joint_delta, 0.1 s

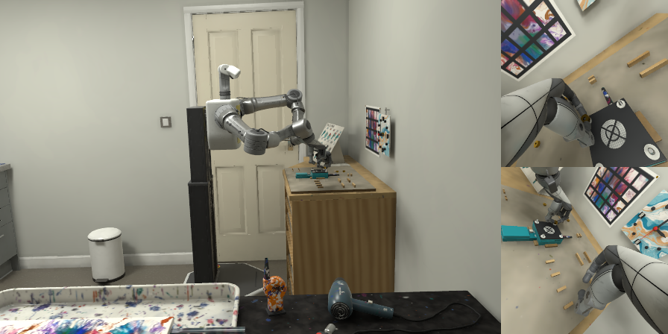R joints 34 71 -41 133 57 -61 31, 548 -248 1024, 0 0 -100, 80 59 0, 6, tips 17 35 122, 18 67 124, 7 47 80, -10 44 71. L joints 95 35 -119 113 40 -63 129, 627 42 942, 0 1 -100, -99 -12 0, 4, tips 17 -37 122, 19 -64 124, 7 -49 68, -12 -47 61. Torso joints 796. Base. Camera 312 -2492 1437, -5 98 -18, 100 4 -4

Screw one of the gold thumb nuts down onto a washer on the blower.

R502499500501500498501499t500500500i500500500m500500500r500500499 L503553459489380692350496t500493497i501507498m500501501r500500500 T499 B500500500
